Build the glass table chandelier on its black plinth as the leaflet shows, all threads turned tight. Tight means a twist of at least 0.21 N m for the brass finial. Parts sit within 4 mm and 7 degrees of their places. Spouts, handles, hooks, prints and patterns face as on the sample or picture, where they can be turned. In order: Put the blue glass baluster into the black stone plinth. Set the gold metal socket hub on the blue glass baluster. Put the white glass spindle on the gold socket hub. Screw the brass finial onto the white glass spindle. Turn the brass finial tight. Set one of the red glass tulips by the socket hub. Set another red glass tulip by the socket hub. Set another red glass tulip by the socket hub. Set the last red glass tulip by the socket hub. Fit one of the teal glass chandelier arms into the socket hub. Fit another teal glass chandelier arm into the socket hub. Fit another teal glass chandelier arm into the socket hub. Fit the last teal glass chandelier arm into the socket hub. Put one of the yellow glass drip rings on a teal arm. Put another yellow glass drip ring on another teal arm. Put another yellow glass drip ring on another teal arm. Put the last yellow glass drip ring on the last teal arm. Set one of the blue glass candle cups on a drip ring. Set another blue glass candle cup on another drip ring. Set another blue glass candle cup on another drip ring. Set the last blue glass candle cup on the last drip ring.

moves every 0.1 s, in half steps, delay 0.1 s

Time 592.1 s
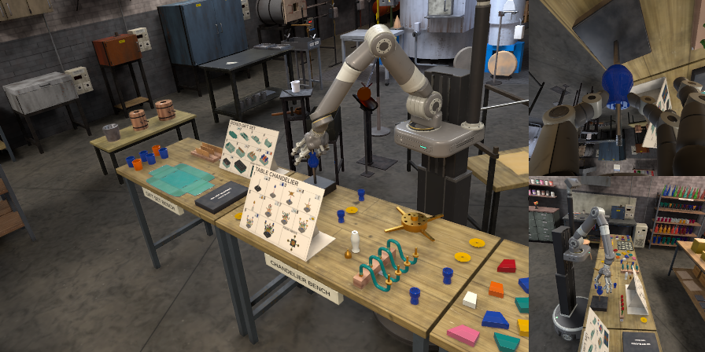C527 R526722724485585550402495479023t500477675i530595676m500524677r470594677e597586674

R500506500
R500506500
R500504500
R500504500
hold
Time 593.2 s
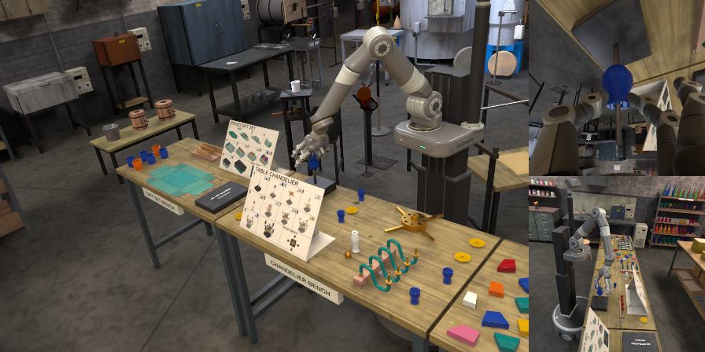C527 R526724724485585550402495479023t500477675i530595676m500524677r470594677e595588673

R500536502
R500548500
R502554500498500502500
R500552500
R500548500500500500500
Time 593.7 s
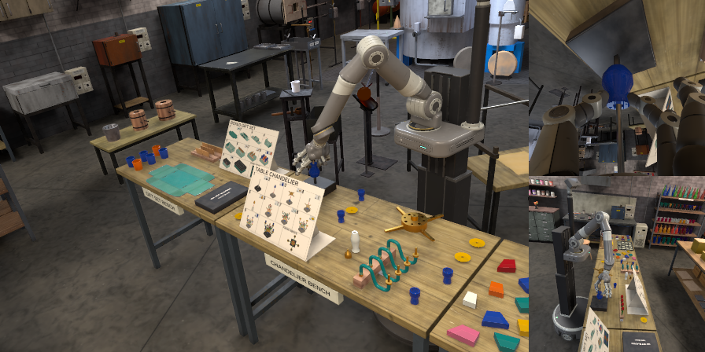C527 R526737725484585550402495479023t500477675i530595676m500524677r470594677e588595669

R500544500
R500532500
R500518500
R502510500
R502506500
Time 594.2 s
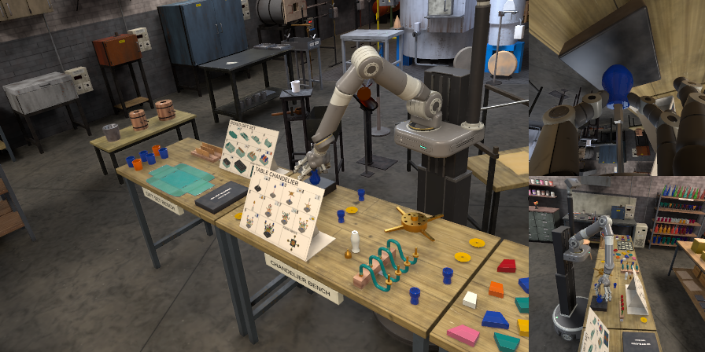C527 R526746725485585550402495479023t500477675i530595676m500524677r470594677e582603664

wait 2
Rt500517494m500472489
Rt500506498m500490497
R500498500t500499500m500501500
Rt500498500m500502500
R500498502t500497500m500502500
R500496500t500496500m500503500
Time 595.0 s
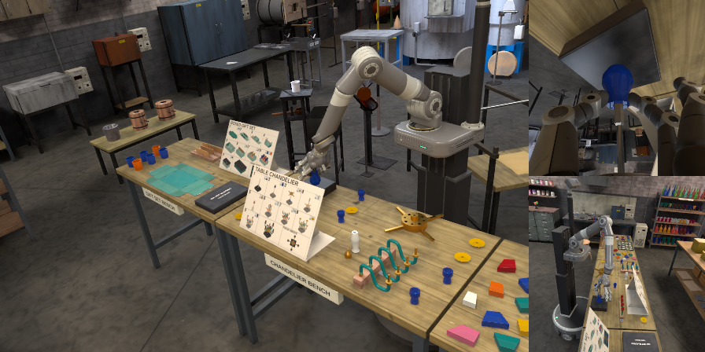C527 R526746725485585550402495479028t500475675i530595676m500527677r470594677e582603664

R500496500t500491500i500515492m500506500r500515492
R500496498i500520489m500507500r500522487
R502492492i500520488m500504501r500523486
R505488484t500497501i500515489m500500501r500516489
R509482474i500511491r500510492
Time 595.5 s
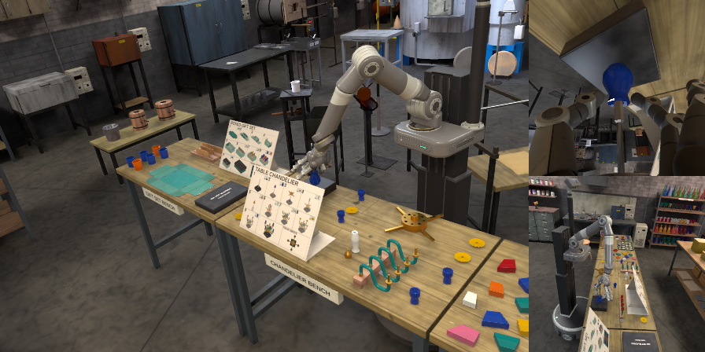C527 R526745723485585550402495479043t500467675i530614665m500534678r470617664e584601664

R512476465
R514472461i500505496r500503497
R518470459498502500500r500504496
R527478443498504500500
R536490424498504498500r500505496
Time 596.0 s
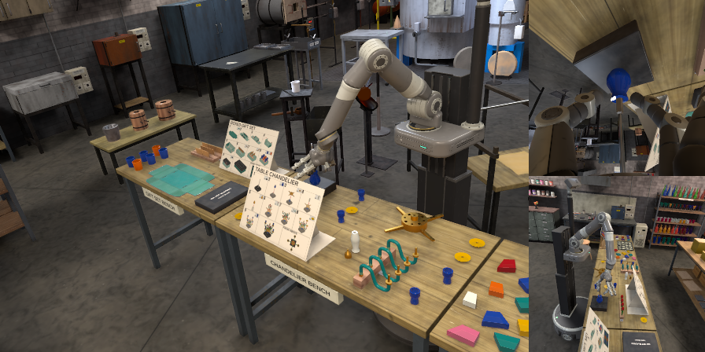C527 R530738714484586549402494479043t500466676i530625657m500532678r470621660e591596662

R544498412496506498500
R544502408496506500500r500503497
R546506410496506498500
R546508410496506498500
R548508412496506498500
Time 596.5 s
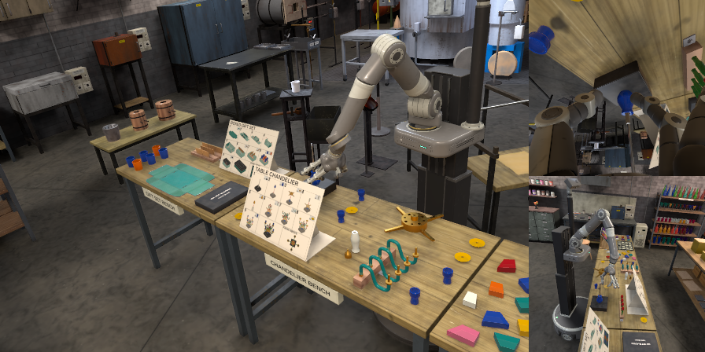C527 R541737691487587547401494484043t500466676i530625657m500532678r470625657e601592654

R552508413496506498500
R556508415496506498500
R560508419496506498500
R566510425496506498500
R571510428496506498500
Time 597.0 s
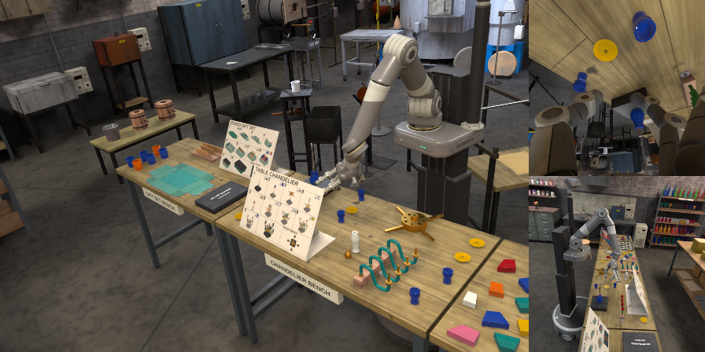C527 R558740664490589545401494491043t500466676i530625657m500532678r470625656e612592645

R575508432496506498500
R579508438496506498500
R583510442496506498500e532494490
R586508448496506498500e530494491
R588508454496506498500e534494490
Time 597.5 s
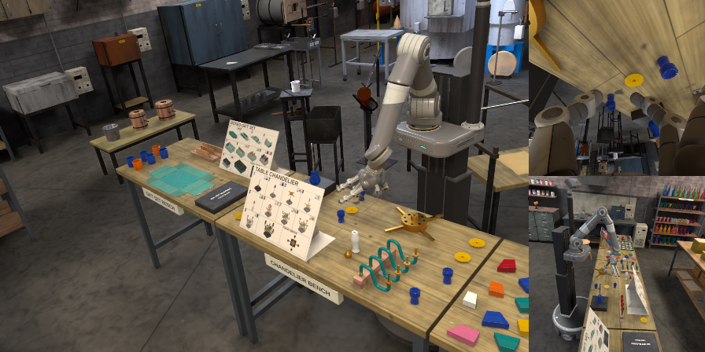C527 R581743646493590542400494496043t500466676i530625657m500532678r470625656e622591640

R590510456496506498500
R588510458496506498500
R584508460496506498500
R580510462496506498500
R576514466
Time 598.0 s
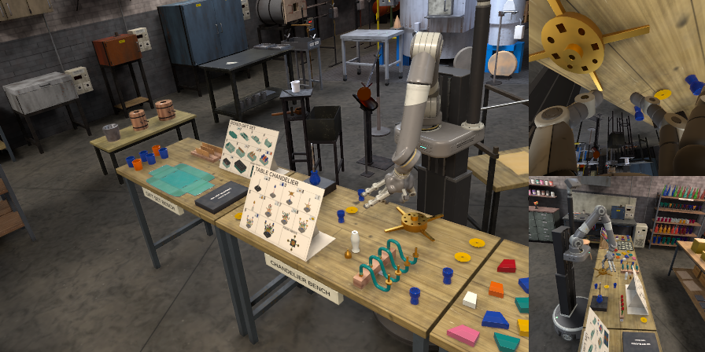C527 R603745635496592540400495502043t500466676i530625657m500532678r470625656e630590637

R569520469498504498500
R559522473498504498500
R533522484498502498500
R510522496
R500514500
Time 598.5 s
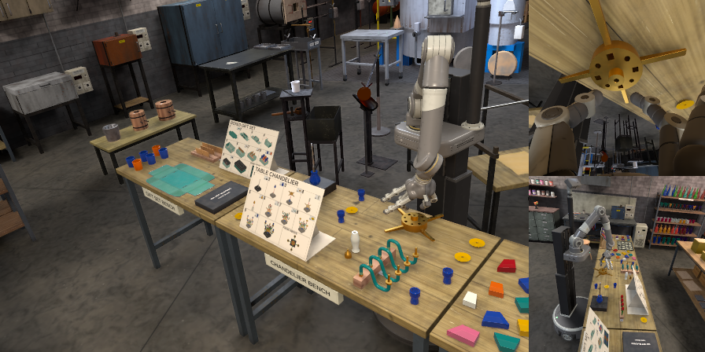C527 R620751627497592538400495505043t500466676i530625657m500532678r470625656e637595631

hold
hold
hold
R498510500498502496500
R496520498498504492500t500504500m500497500
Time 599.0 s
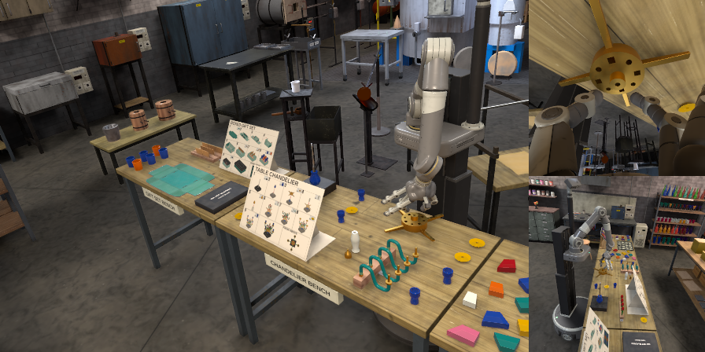C527 R620752627498593538400496505043t500466676i530625657m500532678r470625656e637595631

R496530500500502494500t500506499i500499501m500492498r500498502
R498534500500502496500t500503500i500500499m500497500r500500501
R500530500t500507498i500498501m500490497r500497503
R500518500500500500500t500499500i500501499m500502501r500500499
R500508502t500499500i500503497
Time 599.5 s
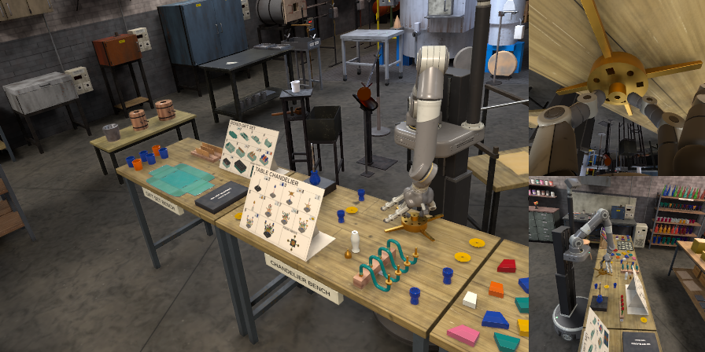C527 R620760627503593537400500507032t500470676i530621660m500526677r470624657e631601626

Ri500503497
Ri500505496r500503497
Rt500503501i500504496m500496500
R500502500m500495500
Rt500504500
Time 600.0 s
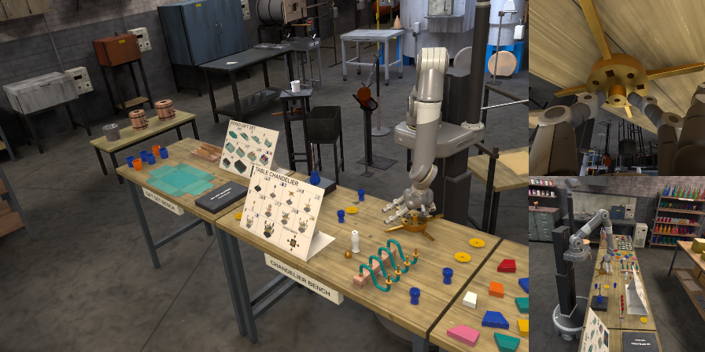C527 R620760627503593537400500507032t500471676i530621660m500526678r470620661e631601626

Rt500505500m500499500
Rt500505500
Rt500505500
Rt500504498m500491497
Rt500513495i500502499m500477491r500501499
Rt500521491i500498502m500464484r500498502
Rt500523490i500494505m500462482r500494505
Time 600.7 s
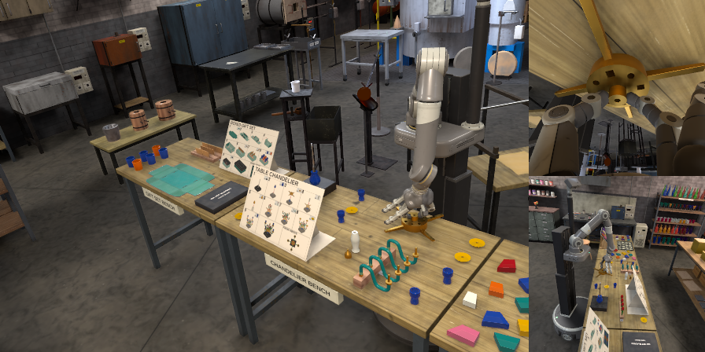C527 R620761627503593537400500507022t500477675i530620661m500523677r470618663e631602626

Rt500524490i500492506r500493505
Ri500492506r500493505
Ri500494504r500495504
Rt500523490i500494504r500494504
Ri500495503r500496502
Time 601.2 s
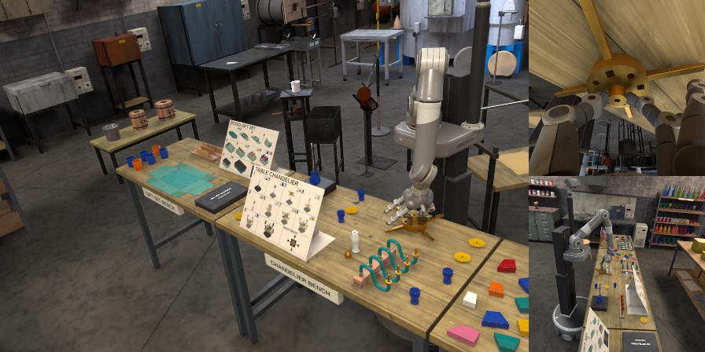C527 R620761627503593537400500507022t500477675i530609669m500522677r470609669e631602626

R500500500i500495503r500499501
R500490500
R500480500i500496502
R500466500
R494456502i500496502
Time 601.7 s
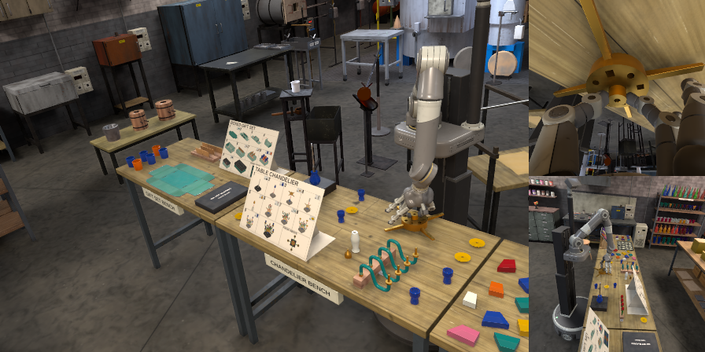C527 R620758627503593537400500507022t500477675i530603673m500522678r470606672e631600627

R472448505500498500500i500496502
R448446509500496500500
R427448514500494500500i500497501
R411448516500492500500i500497501
R405450517500492500500
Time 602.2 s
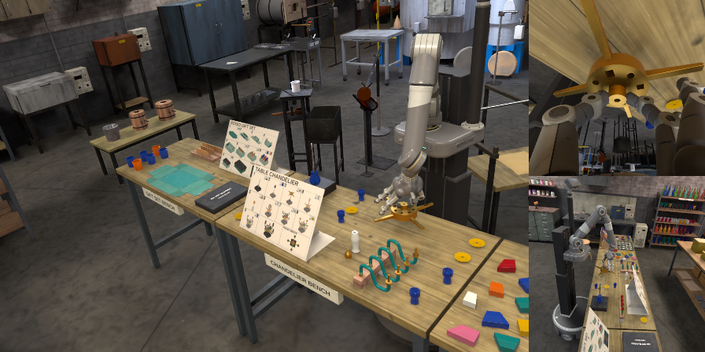C527 R604744630501593537400500502022t500477675i530598675m500522678r470606672e628590639

R405452519500492500500i500497501
R405454521500492500500
R403454519500492502500
R403454521500492502500
R405454523500492502500
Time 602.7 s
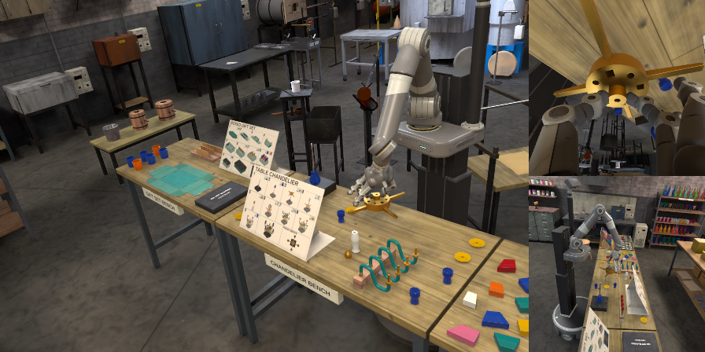C527 R577732636499593536400501495022t500477675i530595676m500522678r470606671e620586648

R409452528500490502500
R412452536500490500500
R416452544500490500500
R418450552500490502500
R427448560502492502500
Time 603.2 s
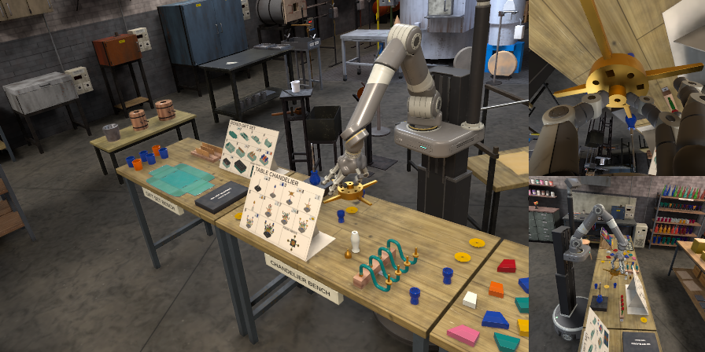C527 R554721645496593535401501486022t500477675i530595676m500522678r470606671e615584655

R435448567502492502500
R442448575500490502500
R448448581500490500500
R458448586500490500500
R466452590502490502500
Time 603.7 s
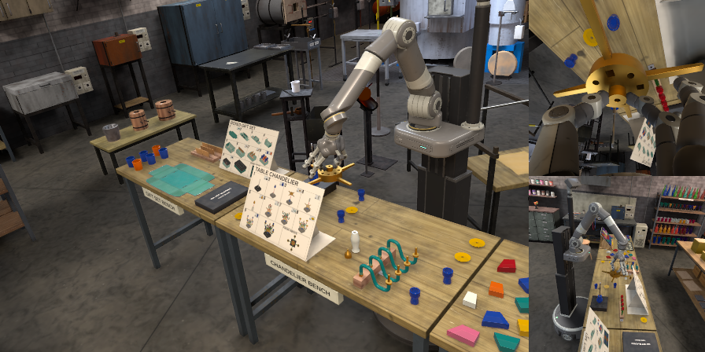C527 R536706668492593535403500476022t500477675i530595676m500522678r470606671e614578670

R475452593502492502500
R479454593500492500500
R483456595500492500500
R487458595502494502500
R488458591502492502500
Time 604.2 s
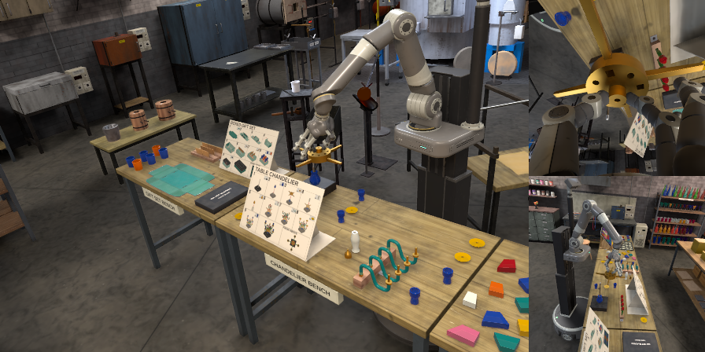C527 R530695695489593534405500469022t500477675i530595676m500522678r470606671e619574682

R486460589502492500500
R486462587502494500500
R486466585502494500500
R490472579502494500500
R491482569502494502500
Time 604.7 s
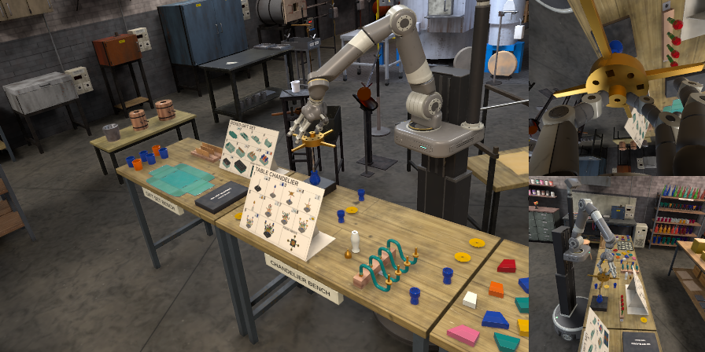C527 R526687717487593534407500463022t500477675i530595676m500522678r470606671e621572688

R494498542
R499510514
R500508498500500500500
hold
hold
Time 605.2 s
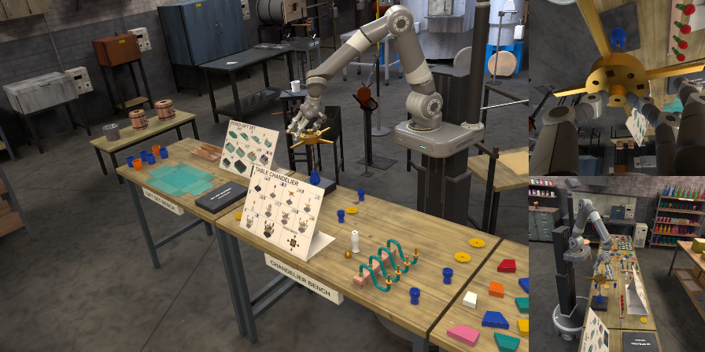C527 R525688725485593534408500461022t500477675i530595676m500522678r470606671e619572690

hold
R502496500
R502498500
R502500500500498502500
R502504500
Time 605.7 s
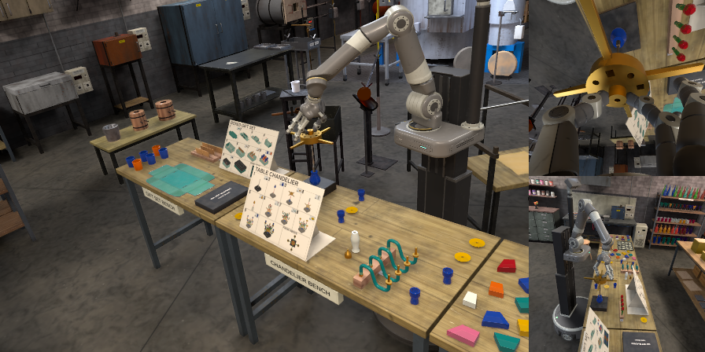C527 R525688725485593534408500460022t500477675i530595676m500522678r470606671e619572690

R504506500498498502500
R502506500
R502504500
R502506500
R502506498
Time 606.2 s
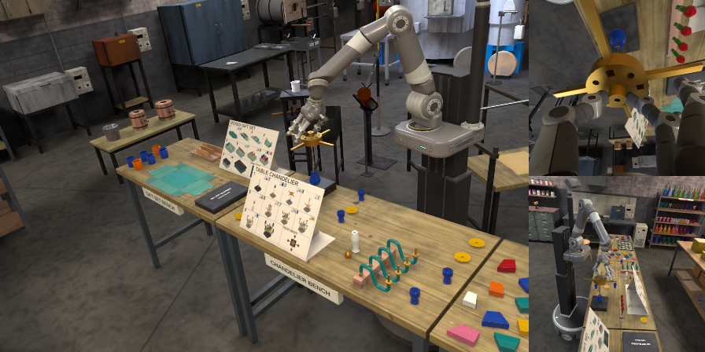C527 R526691725484593533409498459022t500477675i530595676m500522678r470606671e619572690

R500506498
R500506500
R502506500
R502504500
R502504500
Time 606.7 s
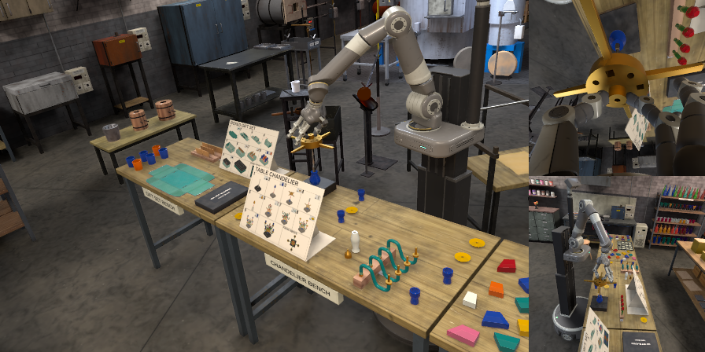C527 R526694725484593533409499459022t500477675i530595676m500522678r470606671e617573690

R502506500
R502506498
R500506498
R500506498
R502506500
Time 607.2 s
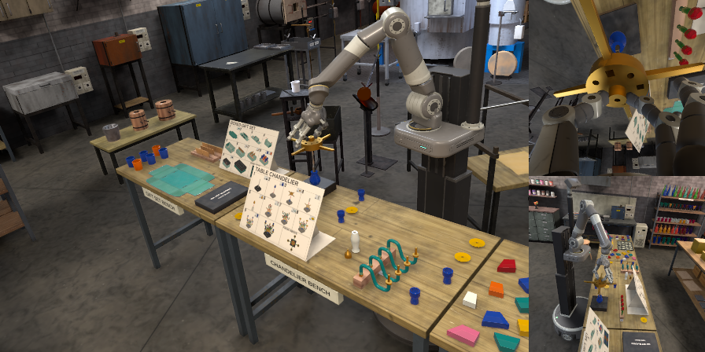C527 R526697725484593533409499459022t500477675i530595676m500522678r470606671e615574689

R502504500
R502504500
R502506498
R502506498
R500504498
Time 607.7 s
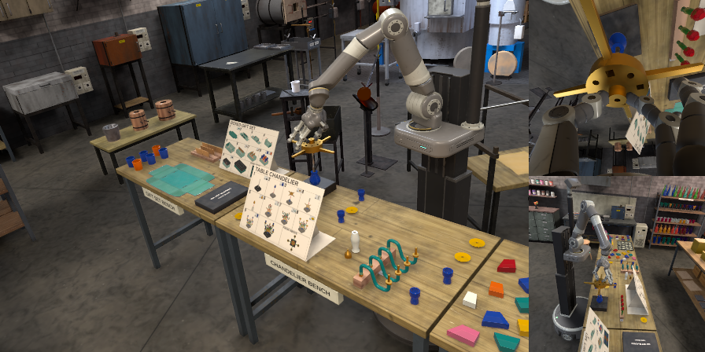C527 R526700725484593533409498459022t500477675i530595676m500522678r470606671e613575688

R500502500
R502502500
R502500500
hold
hold
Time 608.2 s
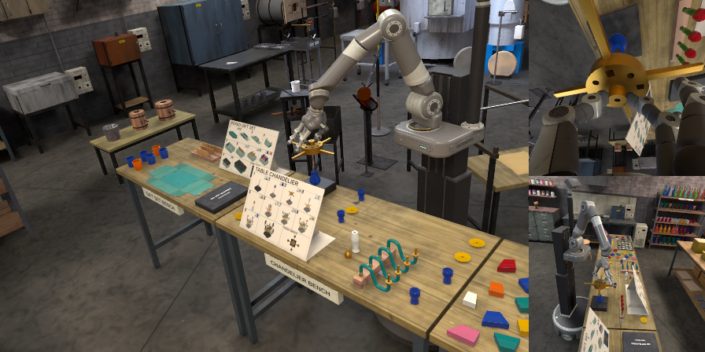C527 R525702725484593533409498459022t500477675i530595676m500522678r470606671e612575688

R502502498
R502512498502500502500
R502526498
R502536498
R502542498
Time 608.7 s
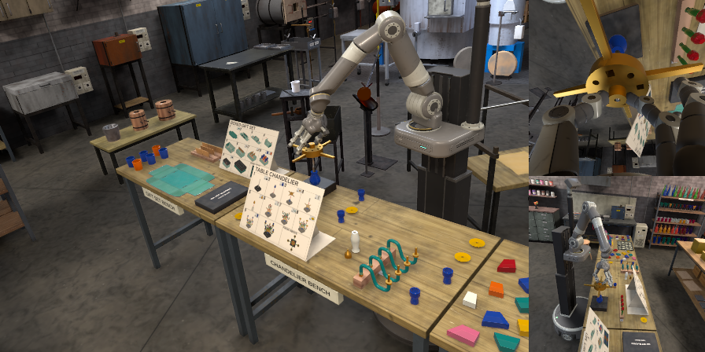C527 R526707725483592534409498459022t500477675i530595676m500522678r470606671e610576687

R500544500
R502542500
R502540498
R502528498
R502516500
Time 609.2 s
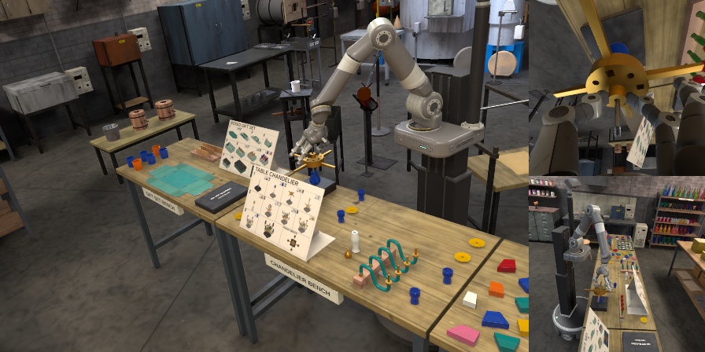C527 R526720725483592534409498459022t500477675i530595676m500522678r470606671e601581684

R502504500
hold
hold
R500496500
R498500500500500498500
R498502500
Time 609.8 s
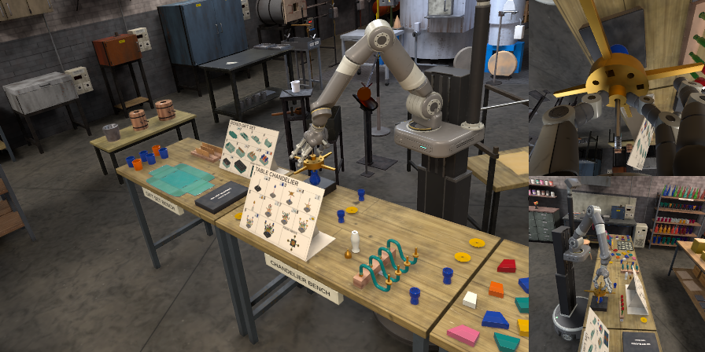C527 R526722725483593534409498459022t500477675i530595676m500522678r470606671e599583683

R500504500
R502506500
R502506500
R500506500
R500506500
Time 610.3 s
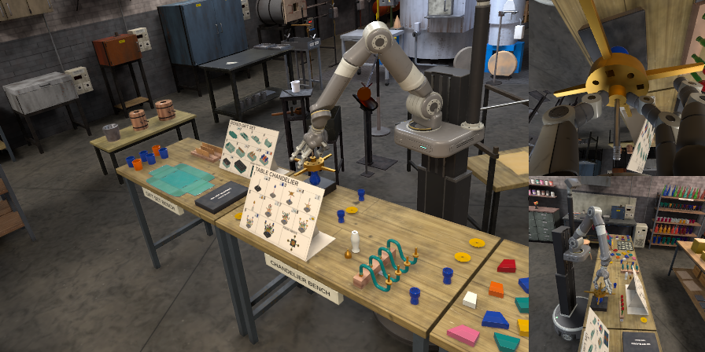C527 R525725725484593534409499459022t500477675i530595676m500522678r470606671e596584683

R500506500t500523491m500463481
R502506500
R502506500
R500506500
R500506500
